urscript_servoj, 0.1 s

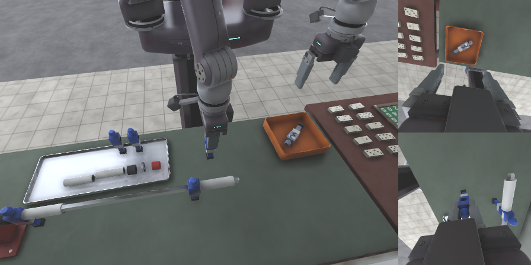R joints -22 23 49 79 -1 28 -68, 420 -50 958, 1 -1 -100, 100 0 1, 24. L joints 15 10 24 122 0 24 -15, 339 262 1053, 1 0 -100, 0 -100 0, 94. Torso joints 817. Base. Camera 733 -126 1390, -62 9 -78, 16 99 -2
servoj([-0.3753, 0.4019, 0.8623, 1.3778, -0.0241, 0.4949, -1.1788]) # right
rq_move(190) # right
servoj([0.2569, 0.1718, 0.4237, 2.1278, -0.0004, 0.4123, -0.2567]) # left
rq_move(0) # left
set_torso([0.817])
set_base([0.000, 0.000, 0.0000])

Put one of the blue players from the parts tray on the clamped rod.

servoj([-0.4472, 0.5593, 0.7617, 1.2076, -0.0108, 0.6010, -1.1194]) # right
rq_move(206) # right
servoj([0.2578, 0.1727, 0.4234, 2.1268, 0.0021, 0.4137, -0.2598]) # left
set_base([0.000, 0.000, 0.0005])
